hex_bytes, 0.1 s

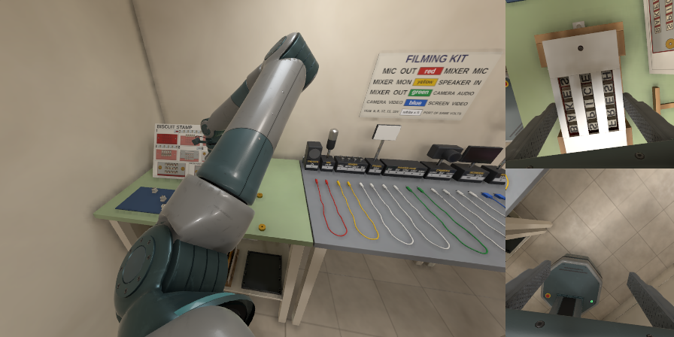R 445 274 56, 0 100 0, 50 0 -87, 128. L -146 445 607, 0 100 0, 15 0 99, 107. Base. Head 60 31. Camera 532, 0 51 86, 100 0 0

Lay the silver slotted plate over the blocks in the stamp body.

8008008008008008000007FD7FC8198008008003D6800800800800800
